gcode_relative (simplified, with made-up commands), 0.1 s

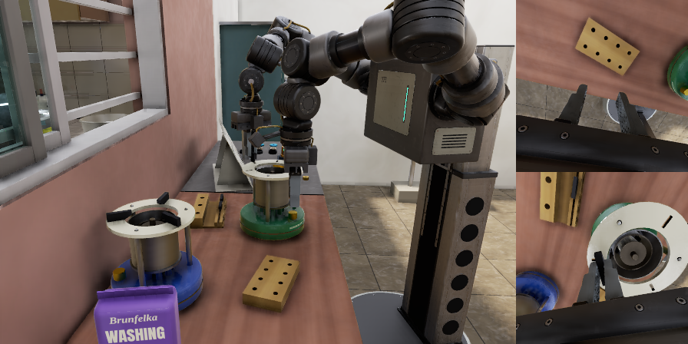R 552 -31 253, 1 0 -100, -94 -35 -1, 9. L 503 300 237, 0 0 -100, -20 -98 0, 44. Base. Camera 697 1030 542, -15 -94 -31, -99 15 0

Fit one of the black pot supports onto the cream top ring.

T1 G91 G1 X-21.2 Y10.2 Z-1.0 A0.0 B0.2 C3.6 S0.1
